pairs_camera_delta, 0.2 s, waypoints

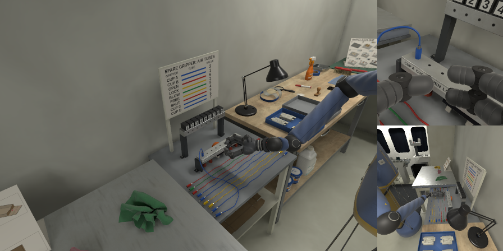R 209 124 1254, -86 10 49, 31 -67 67, 14, tips 0 -19 159, 15 18 160, -15 18 160. Base. Camera 941, -7 -84 -54

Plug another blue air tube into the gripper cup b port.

position x=+53 y=-20 z=-3 rotation rx=+0.6 ry=+0.5 rz=-11.0 grip=+1 thumb thumb_x=+0 thumb_y=+0 thumb_z=+0 index index_x=+0 index_y=+0 index_z=+0 middle middle_x=+0 middle_y=-1 middle_z=+0 | base forward=+0 left=+0 turn_left=+0.0
